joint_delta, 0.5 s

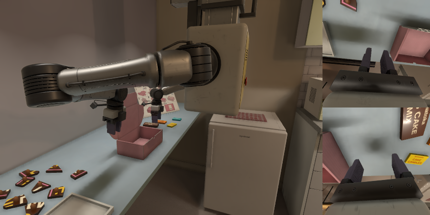R joints 56 64 -81 108 69 -74 36, 438 -352 952, -1 0 -100, 18 -98 0, 74. L joints 82 39 -101 125 67 -80 91, 411 128 1046, 14 0 -99, 2 -100 0, 26. Torso joints 632. Base. Camera -111 760 1347, 41 -88 -24, -91 -42 0

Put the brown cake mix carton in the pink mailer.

R524441501242567540266500 B500500500
